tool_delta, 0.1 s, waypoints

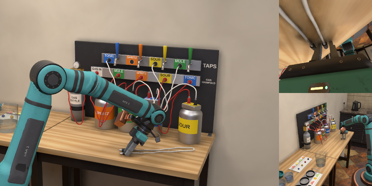R -40 697 1631, -56 82 -11, 19 0 -98, 24. Camera 1493, 1 24 97, 100 -3 0

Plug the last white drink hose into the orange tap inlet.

R501499500500500500476
